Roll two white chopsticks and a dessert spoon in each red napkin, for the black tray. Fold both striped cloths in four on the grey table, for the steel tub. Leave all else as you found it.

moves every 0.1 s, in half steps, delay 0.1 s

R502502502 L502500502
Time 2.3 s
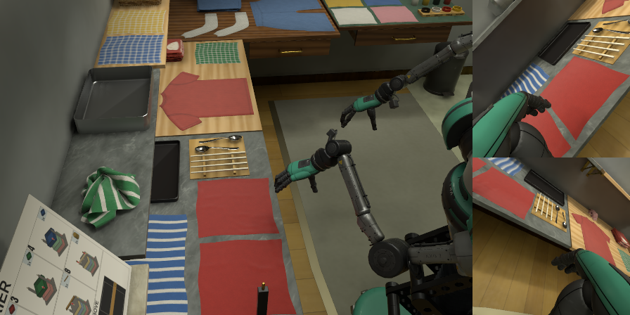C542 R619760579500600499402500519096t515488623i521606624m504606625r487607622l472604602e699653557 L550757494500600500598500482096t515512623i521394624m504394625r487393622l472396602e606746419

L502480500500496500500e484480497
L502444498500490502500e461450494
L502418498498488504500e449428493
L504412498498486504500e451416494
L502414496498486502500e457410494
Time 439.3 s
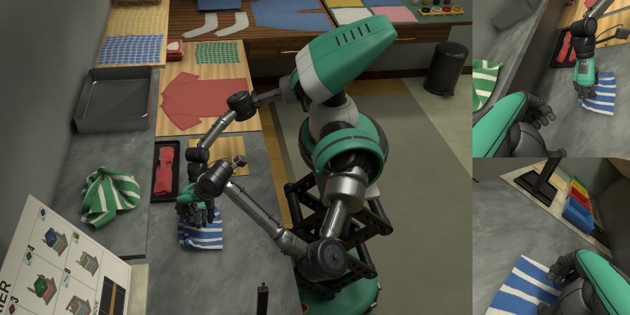C542 R475790485500600498501498400036t515522624i521572625m504572625r487573622l473575609e510743589 L479730442508599493576490436045t515483624i521423625m504423625r487423622l472421610e559727403

R504524435
R504524435498496500500
R505522441498496500500
R505514465
R503504490
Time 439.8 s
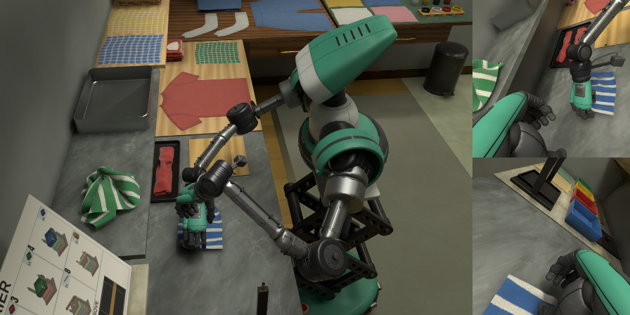C542 R475796469501600498505498400036t515522624i521572625m504572625r487573622l473575609e510744571 L478730442508599493576489436045t515483624i521423625m504423625r487423622l472421610e559727403

R502498502500500502500
hold
R504500502
hold
L506502497
hold
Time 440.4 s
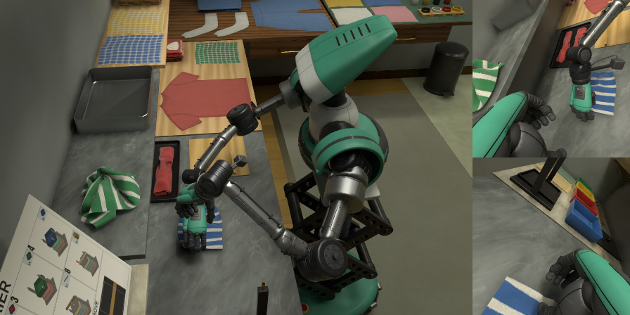C542 R475796468500600498505498400036t515522624i521572625m504572625r487573622l473575609e511744569 L479730442508599493576490436045t515483624i521423625m504423625r487423622l472421610e559727403

L506502499
hold
hold
hold
R504510504502498500500t500502500i500499500m500499500r500499500l500499500
R505522508504496500500t500506499i500497499m500498499r500498500l500498500
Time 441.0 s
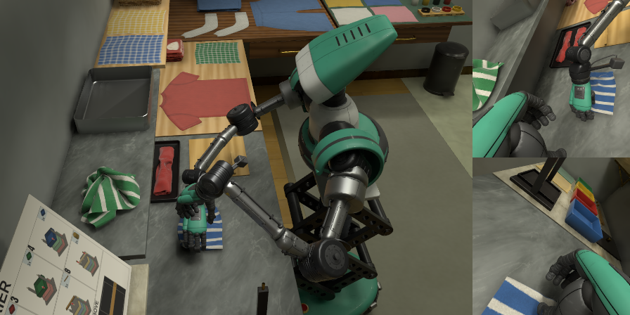C542 R475796468500600498505498400036t515522624i521572625m504572625r487573622l473575609e511744569 L479730442508599493576490436045t515483624i521423625m504423625r487423622l472421610e560727403

R507528507506496501500t500501500i500499500m500499500
R507526507506496501500t500505500i500497500m500498500e502496478
R507520505t500498501i500500501m500499501e500492478
R502514502t500503500i500499500m500499500e500492480
R504512502t500497500i500501500e500494482
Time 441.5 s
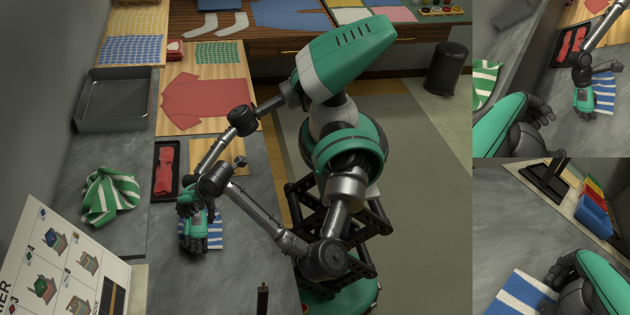C542 R476802470500600503509503400030t515525624i521570625m504570625r488571622l473573609e511744568 L479730442508599493576490436045t515483624i521423625m504423625r487423622l472421610e560727403

R504512502t500498500e500496482
hold
hold
hold
hold
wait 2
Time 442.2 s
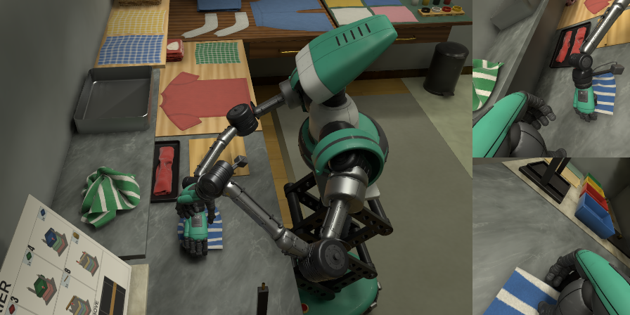C542 R476804469500600502509502400032t515524624i521571625m504570625r488571622l473573609e511743567 L479730442508599493576490436045t515483624i521423625m504423625r487423622l472421610e560727403

R504502504
R504504504
R504506502
R504508502
R504510504
R504510504
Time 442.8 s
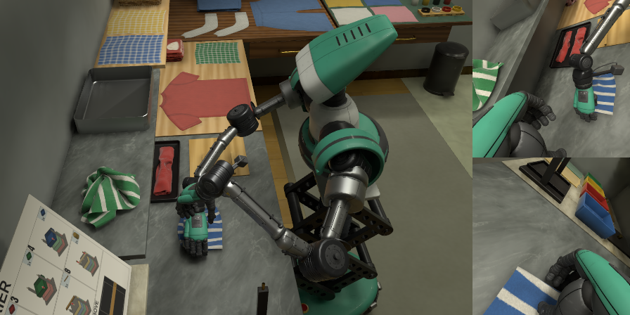C542 R476805469500600502509502400032t515523624i521571625m504570625r488571622l473573609e511743567 L479730442508599493576490436045t515483624i521423625m504423625r487423622l472421610e560727403

hold
R504508504
hold
Rt500500501
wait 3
Rt500503500i500499500r500496500l500495500
R503508506t501507499i500497500m500499500r500494500l500494500
Rt500502500i500499500m501500500r500497500l500497500
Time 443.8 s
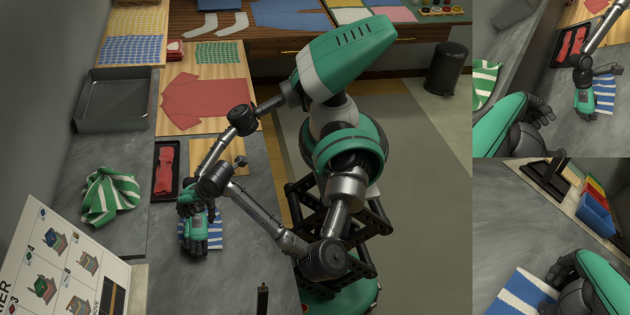C542 R476804470500600503509503400031t515524625i521570625m504570625r488570622l473572609e511743567 L479730442508599493576490436045t515483624i521423625m504423625r487423622l472421610e560727403

R505506506t500506499i500498500m500498500r500497500l500497500
R505506506t500501500i500498500r500501500l500500499
Rt500502500i500499500m499500500r500498500l500498500
R505506506t501507498i500496499m500499499r500498500l500498500
R505508508t501512497i500494498m500497499r500497500
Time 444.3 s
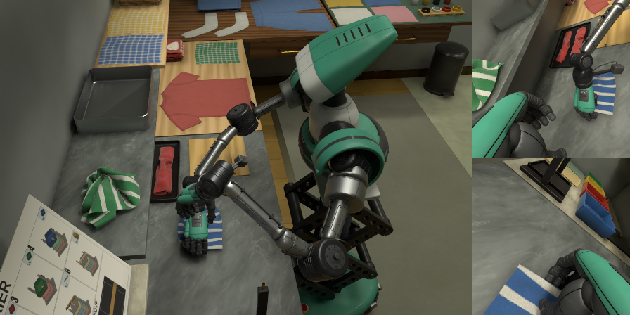C542 R476804470500600503509503400025t515528624i521567625m504568625r488566622l473567609e511743568 L479730442508599493576490436045t515483624i521423625m504423625r487423622l472421610e560727403

R503508508t501513496i500493498l500498500
R503506506
R503506506t501506499m500498500r500499500
Rl500499500
R505506506i500498500r500499500
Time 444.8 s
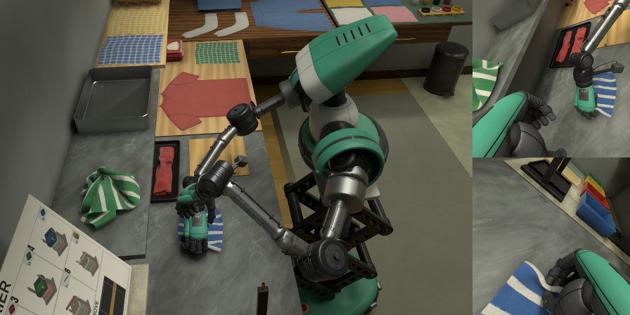C542 R475805471500600502509502400009t516539621i521561623m504565624r488563622l473565609e511744569 L479730442508599493576490436045t515483624i521423625m504423625r487423622l472421610e560727403

R505506506t500503499i500497500m500498500r500498500l500498500
Rt500503499
Ri500496500m500498500r500498500l500498500
Rt500503499r500498500
Rt500504499l500498500
Rt501506499i499495499m500498500r500498500
Rm500497499
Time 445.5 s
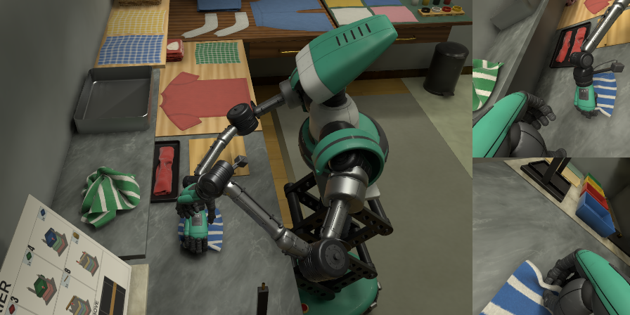C542 R476805472500600502509502400005t516541622i521560625m504562625r488559622l473561609e511744569 L479730442508599493576490436045t515483624i521423625m504423625r487423622l472421610e560727403

Rl500499500
Rt501507498i500494498m500497499r500498500l500498500
hold
hold
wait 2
R505488506
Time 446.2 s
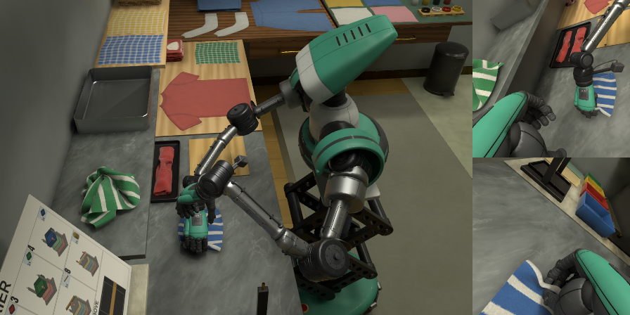C542 R475805472500600502509502400004t516542622i521560625m504561624r488558622l473559609e511744569 L479730442508599493576490436045t515483624i521423625m504423625r487423622l472421610e560727403

R503468508
R501454508498500500500t501507498i499493498m500497500r500499500
R503452510
R503454510498500500500l500499500
R503454510t501508497i500492498m501497499r500499500
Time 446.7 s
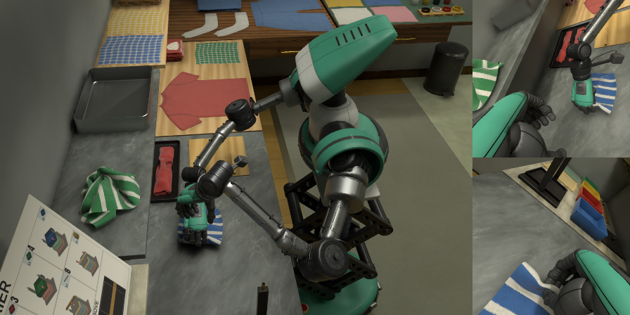C542 R475796473500600501509501400003t516542622i520560625m504560625r488557622l473559609e509741573 L479730442508599493576490436045t515483624i521423625m504423625r487423622l472421610e560727403

R501458516t501509497l500498500
R502460522r500499500
R503464528m500497499r500499500
R503464528e493484517
R501464528r500499500e493482517
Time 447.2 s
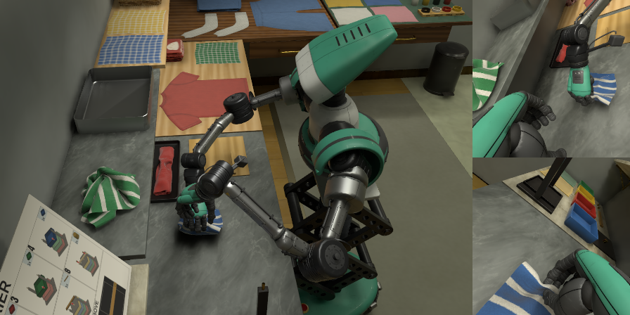C542 R475785478500600501509501400003t515542622i521559625m504559625r488555622l473557609e507738579 L479730442508599493576490436045t515483624i521423625m504423625r487423622l472421610e560727403

R501464530i499492498
R503462528t502510497
R503464528m500497499
R503464528i500491497r500499500l500499500
R503464528t502511496i500490497m500496499
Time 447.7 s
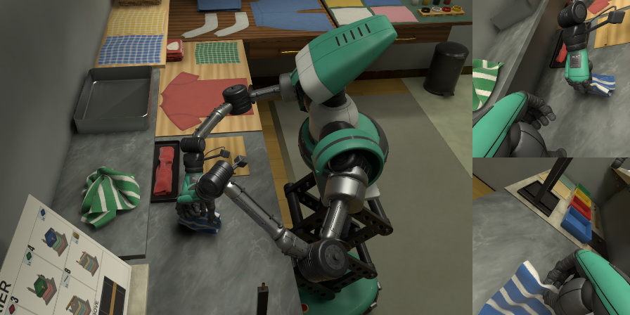C542 R475775486500600501509501400002t515542623i521559626m504559625r488555622l473557609e506733586 L479730442508599493576490436045t515483624i521423625m504423625r487423622l472421610e560727403

R501462528r500498500l500498500
R503466530500498500500
R503470534
R502476540i499492497m500496498
R500478544
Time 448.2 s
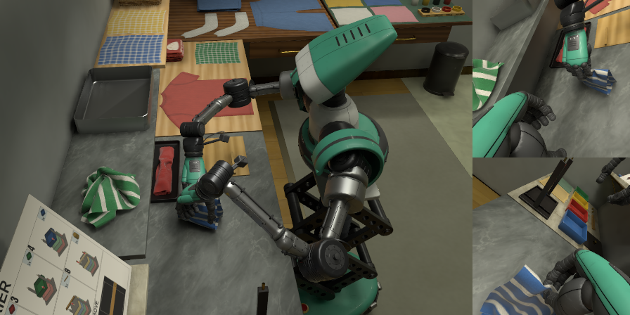C542 R474766494500600501509501400000t514543623i521557625m504558625r488553622l473555609e506730593 L479730442508599493576490436045t515483624i521423625m504423625r487423622l472421610e560727403

R500480546
R500480544e504490526
R502480544
R502478544
R500480544
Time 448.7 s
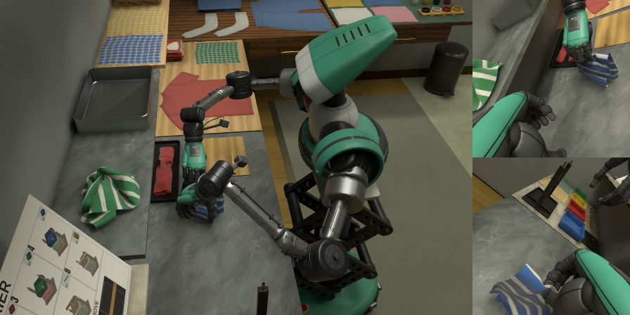C542 R474760506500600501509501400000t514543623i521557625m504557624r488553622l473555609e508728603 L479730442508599493576490436045t515483624i521423625m504423625r487423622l472421610e560727403

R500480542
R502480544
R502478544
R500480544
R500478544
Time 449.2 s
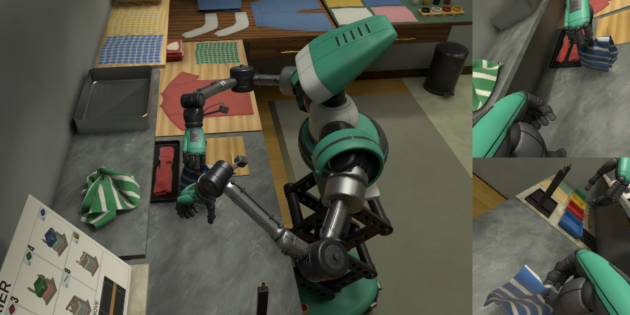C542 R473754517500600501509501400000t514543623i521557625m504557624r488553622l473555609e511726611 L479730442508599493576490436045t515483624i521423625m504423625r487423622l472421610e560727403

R502480540
R502488526
hold
hold
hold
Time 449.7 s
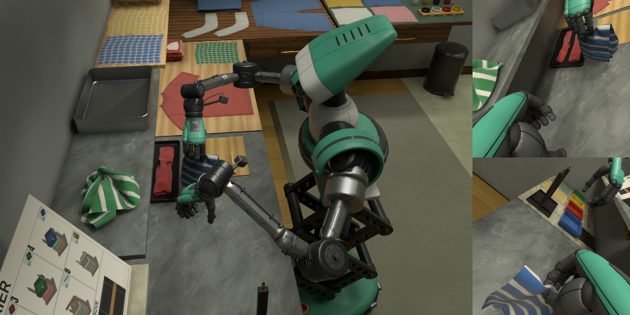C542 R473751524500600501509501400000t514543623i521557625m504557624r488553622l473555609e513725616 L479730442508599493576490436045t515483624i521423625m504423625r487423622l472421610e560727403

hold
hold
hold
hold
hold
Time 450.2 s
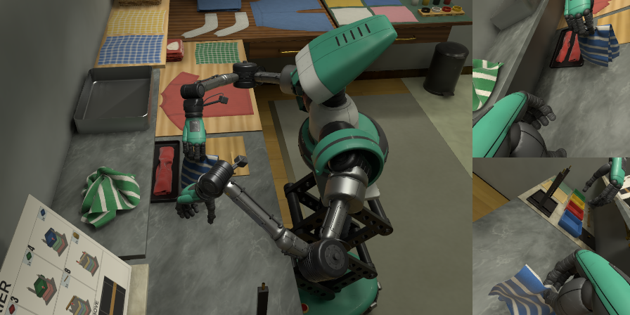C542 R473751524500600501509501400000t514543623i521557625m504557624r488553622l473555609e513725616 L479730442508599493576490436045t515483624i521423625m504423625r487423622l472421610e560727403

hold
hold
hold
hold
hold
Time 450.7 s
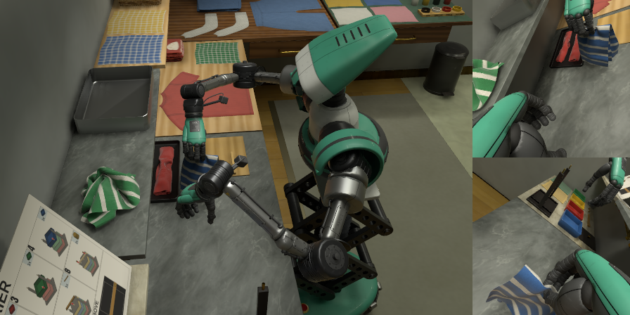C542 R473751524500600501509501400000t514543623i521557625m504557624r488553622l473555609e513725616 L479730442508599493576490436045t515483624i521423625m504423625r487423622l472421610e560727403

hold
hold
hold
hold
hold
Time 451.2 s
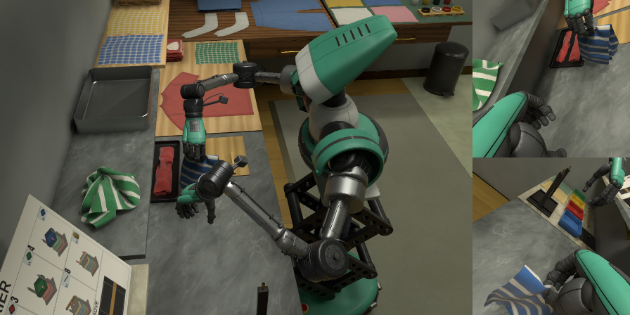C542 R473751524500600501509501400000t514543623i521557625m504557624r488553622l473555609e513725616 L479730442508599493576490436045t515483624i521423625m504423625r487423622l472421610e560727403

hold
hold
hold
hold
hold
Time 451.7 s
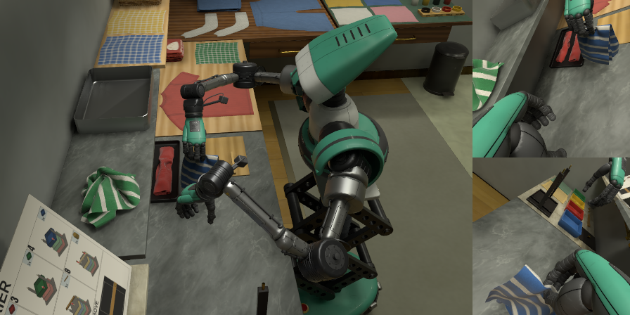C542 R473751524500600501509501400000t514543623i521557625m504557624r488553622l473555609e513725616 L479730442508599493576490436045t515483624i521423625m504423625r487423622l472421610e560727403

hold
hold
hold
hold
hold
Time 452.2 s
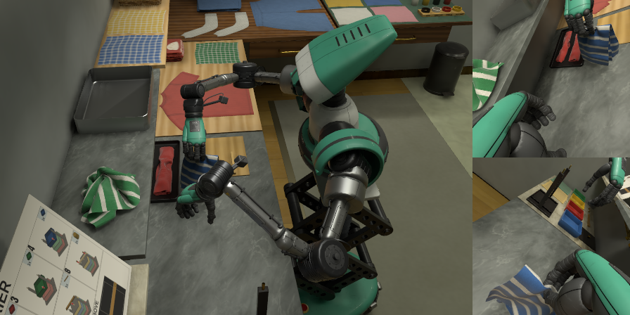C542 R473751524500600501509501400000t514543623i521557625m504557624r488553622l473555609e513725616 L479730442508599493576490436045t515483624i521423625m504423625r487423622l472421610e560727403

hold
hold
hold
hold
hold
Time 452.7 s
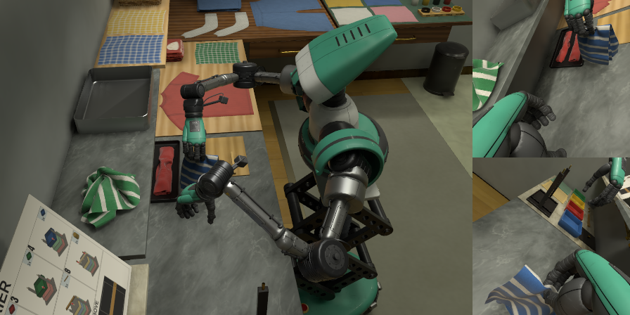C542 R473751524500600501509501400000t514543623i521557625m504557624r488553622l473555609e513725616 L479730442508599493576490436045t515483624i521423625m504423625r487423622l472421610e560727403

hold
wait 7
R509510485
R515520466498502500500e488506475
R520526458
R518524460
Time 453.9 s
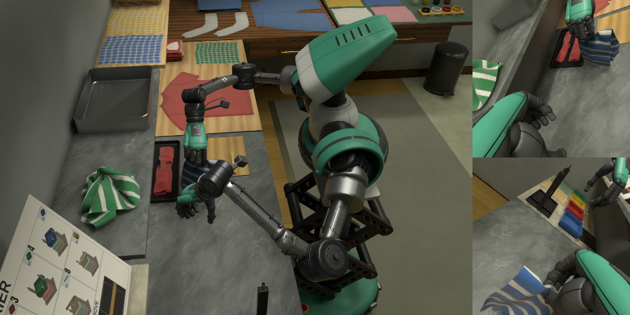C542 R475754518500600500508500400000t514543623i521557625m504557624r488553622l473555609e512726614 L479730442508599493576489436045t515483624i521423625m504423625r487423622l472421610e559727403

R514526461498500502500
R511528463496500500500
R511530465496500500500
R509528465496500500500
R509528463496500500500
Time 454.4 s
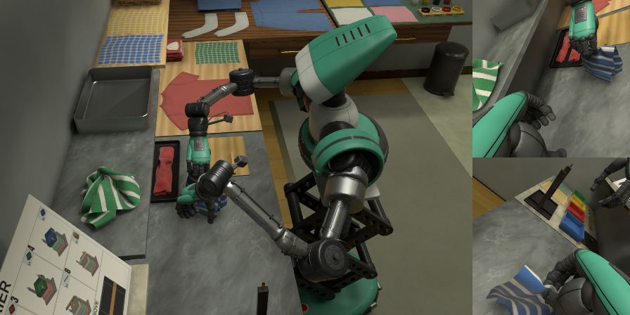C542 R477761509500600498509498400000t514543623i521557625m504557624r488553622l473555609e510729609 L479730442508599493576489436045t515483624i521423625m504423625r487423622l472421610e559727403

R509528463496500500500
R509528463496500500500
R511528463496500500500
R509530467496500500500
R509528467494500501500
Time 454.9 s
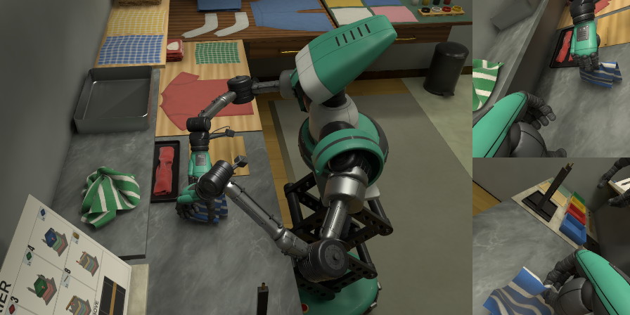C542 R479768499501600495509495401000t514543623i521557625m504557624r488553622l473555609e509733603 L479730442508599493576489436045t515483624i521423625m504423625r487423622l472421610e559727403

R509528467494500501500
R507530467494502501500e497514470
R507530467494502501500
R509528467494500501500
R509528467494500501500
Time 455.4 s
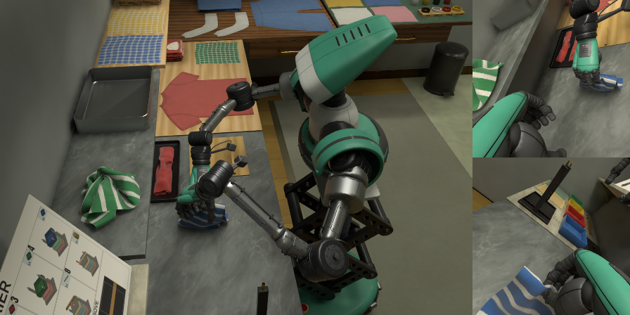C542 R480776490501599490508490401000t514543623i521557625m504557624r488553622l473555609e509737597 L479730442508599493576490436045t515483624i521423625m504423625r487423622l472421610e560727403

R509528467494500501500
R507530469494500501500
R509530467494500499500
R509528467494500499500
R509528467494500501500
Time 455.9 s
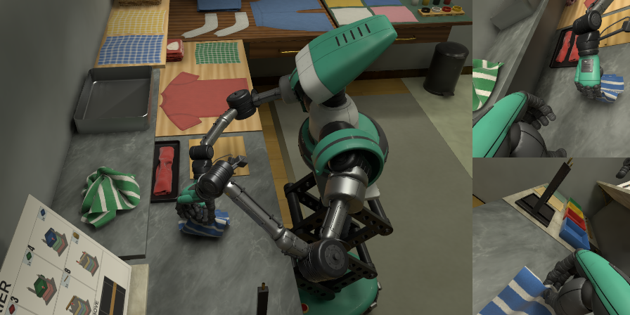C542 R481783480502599484508484402000t514543623i521557625m504557624r488553622l473555609e510742591 L479730442508599493576489436045t515483624i521423625m504423625r487423622l472421610e560727403

R507530467494500501500
R505532465492500501500
R507532465490500501500
R507530465490500501500
R507530465490502499500
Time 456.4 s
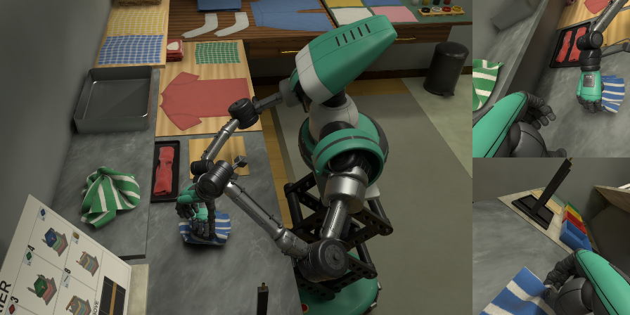C542 R482791471502597477509477403000t514543623i521557625m504557624r488553622l473555609e512747584 L479730442508599493576489436045t515483624i521423625m504423625r487423622l472421610e560727403

R507530465490502499500
R509532465490500501500
R507530469492500501500
R506518481
R505506493498500500500
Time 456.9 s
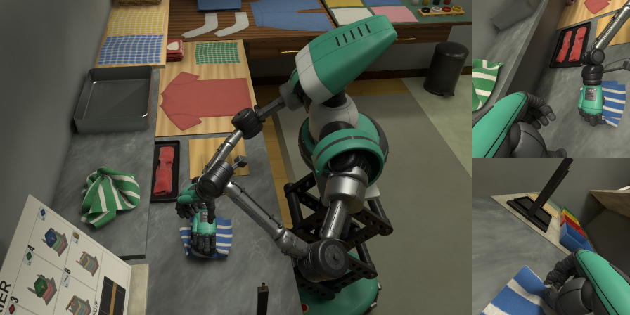C542 R483799461503595470508470405000t514543623i521557625m504557624r488553622l473555609e515753575 L479730441508599493576490436045t515483624i521423625m504423625r487423622l472421610e560727403

hold
hold
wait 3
R502498502
hold
hold
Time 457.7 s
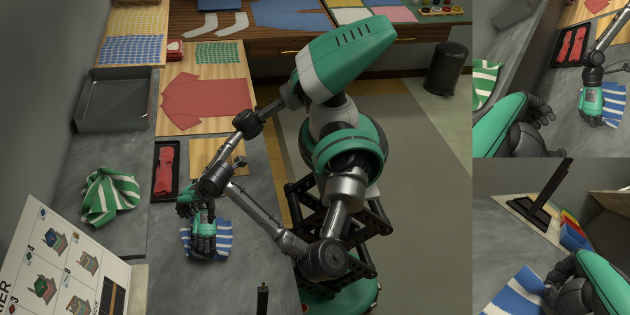C542 R483799461503595469508469405000t514543623i521557625m504557624r488553622l473555609e516754575 L479730442508599493576490436045t515483624i521423625m504423625r487423622l472421610e560727403

hold
R506502495508500501500
R507504491514500501500e489476465
R507506489518500502500
R507506489518500502500
R509506487520500502500
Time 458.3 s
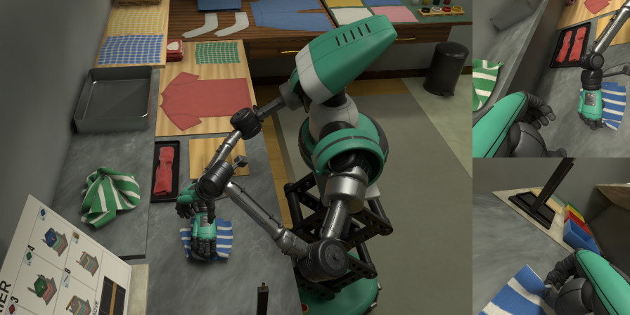C542 R484800459502597477509477403000t514543623i521557625m504557624r488553622l473555609e514750571 L479730442508599493576490436045t515483624i521423625m504423625r487423622l472421610e560727403

R509506487520500502500e493470450
R507506489518500502500e495466450
R505506489518500502500e499470450
R507504489518500502500e507476445
R507506489518502502500e511482443
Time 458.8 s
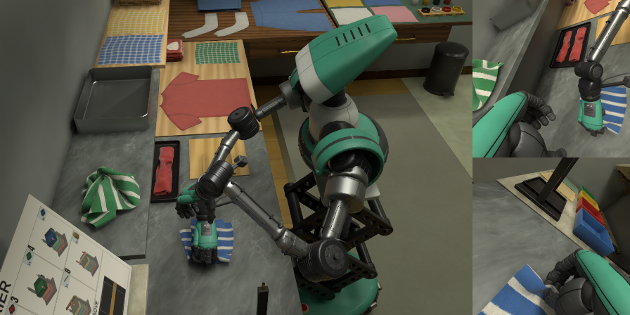C542 R484802457501600495509495401000t514543623i521557625m504557624r488553622l473555609e512742561 L479730442508599493576490436045t515483624i521423625m504423625r487423622l472421610e560727403

R507504487518500502500
R509506489520500502500
R509506489518500502500
R509504491516500503500
R508502495510500501500
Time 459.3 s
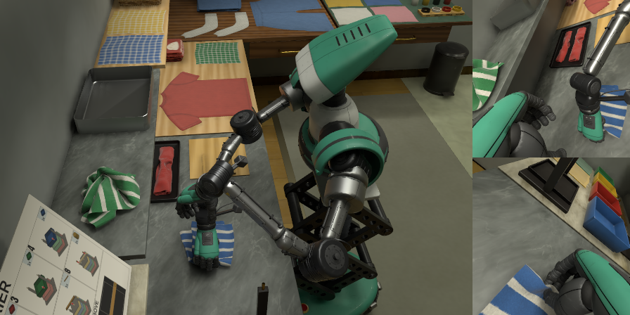C542 R485803454499599512509513401000t514543623i521557625m504557624r488553622l473555609e515737548 L479730442508599493576489436045t515483624i521423625m504423625r487423622l472421610e560727403

hold
hold
hold
hold
hold
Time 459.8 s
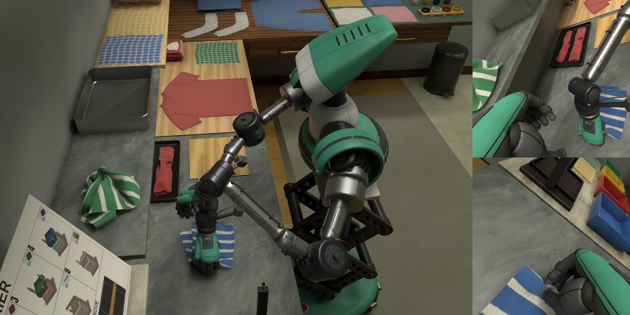C542 R485804453499599517509517402000t514543623i521557625m504557624r488553622l473555609e517736544 L479730442508599493576490436045t515483624i521423625m504423625r487423622l472421610e560727403

hold
R505502506
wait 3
R506500501498500500500t502509497i500493498m500498500l499500500
R506498497494500501500t501502499i500497499m501500500r500503500l499503500
R506498497490500501500t501490501i500505500m500506500r500510500l501507500
R504498498490500499500t501492501i500503500m500502500r500507500l500506500
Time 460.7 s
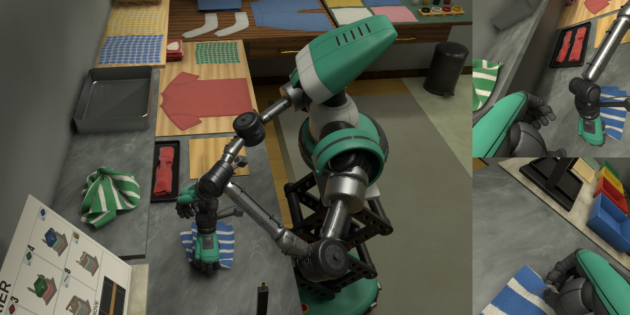C542 R485804452499599515509515402000t514542623i521556625m504557625r488553622l472555609e516736545 L479730442508599493576490436045t515483624i521423625m504423625r487423622l472421610e560727403

R504498498490500499500t501486502i500509501m500507501r500508499l500508500
R506496497490500501500t500493501i500504500m500502500r500503500
R506496497490500501500t500491500i500508500m500507500r500508500l500508500
R506498497492500499500t500492500i500508500m500508500r500509500l500510500
R504498502494500499500l500508500
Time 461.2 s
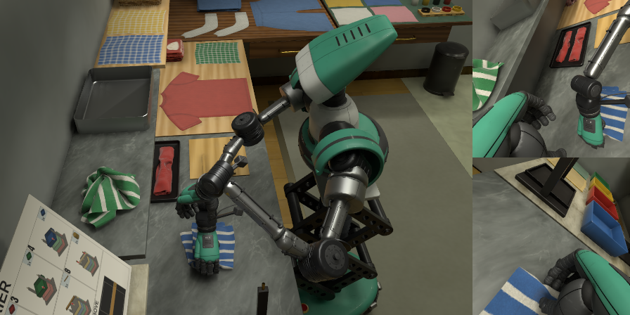C542 R486803450499600505509505401023t515528624i521566625m504565625r488566622l473567609e516739548 L479730442508599493576490436045t515483624i521423625m504423625r487423622l472421610e560727403

R504498504
hold
hold
R504486504500502500500t500499500m500501500r500501500l500501500
R505472506498504500500t500499500i500501500m500502500r500502500
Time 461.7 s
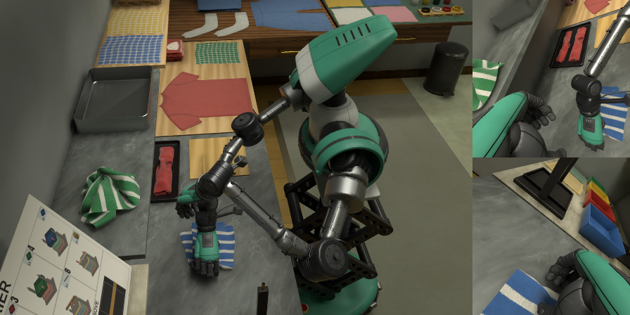C542 R486803450500600503509503400034t515522624i521571626m504571625r487572621l473574609e515739549 L479730442508599493576490436045t515483624i521423625m504423625r487423622l472421610e560727403

R503466506496504500500l500501500
R503466506t500498500i500502500l500502500
R503466506498502500500r500501500l500501500
R503468510498506500500t500499500l500501500e489486509
R500474526498516500500
